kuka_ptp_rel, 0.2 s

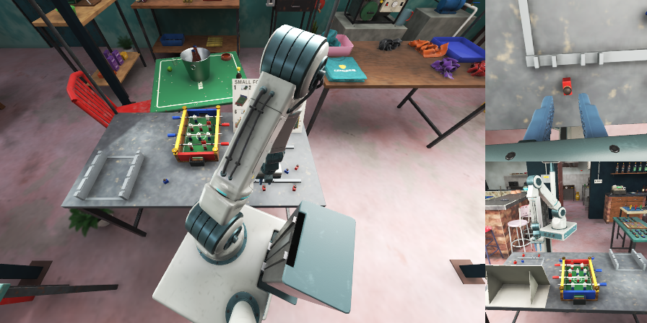R joints 106 36 6 141 -46 4 10, 1 -306 76, 0 0 -100, -91 -42 0, 29. Torso joints 591. Base. Head -67 56. Camera -49 84 811, 22 -51 -83, -92 -39 0

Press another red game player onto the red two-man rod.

PTP_REL {A1 -0.16, A2 0.23, A3 -0.57, A4 0.08, A5 -0.24, A6 -0.47, A7 -0.05}
